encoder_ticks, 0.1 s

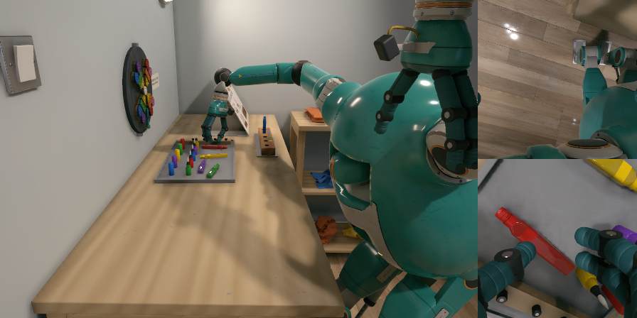R joints -41 87 63 93 -73 75 139, 361 -599 54, 21 14 -97, 83 51 25, 32, tips 0 -27 146, 12 22 147, -12 23 147. L joints 170 106 -82 131 -35 115 -17, 242 285 309, 0 0 -100, 0 -100 0, 126, tips 0 75 145, 12 -74 147, -12 -74 147. Torso joints 362. Base. Camera 580 645 441, -23 -91 -35, -97 25 0
1586,3036,2763,3111,1218,2906,3628,32,0,-27,146,12,22,147,-12,23,147,3979,3250,1112,3537,1652,3361,1851,126,0,75,145,12,-74,147,-12,-74,147,362,0,0,2048

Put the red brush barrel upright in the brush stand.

1590,3069,2757,3083,1214,2956,3504,30,0,-24,146,12,22,147,-12,23,147,3979,3250,1112,3538,1653,3361,1852,126,0,75,145,12,-74,147,-12,-74,147,363,0,0,2048
